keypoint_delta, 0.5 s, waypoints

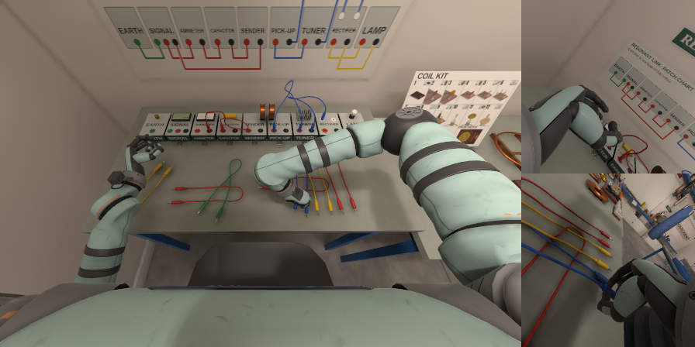R 116 544 201, -1 100 2, 94 1 -35, 0, tips 14 30 89, 16 47 91, 6 37 53. L -290 377 328, 65 0 76, 76 0 -65, 11, tips 15 -23 90, 14 -57 91, 5 -37 62. Base. Head 0 55. Camera 576, 0 87 50, 100 0 0

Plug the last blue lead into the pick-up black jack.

R522407521480487560489494562t503519488i504482487m500501499 L500500500503500497496500503t500501500i499499500m500500499 B500500500 E500499
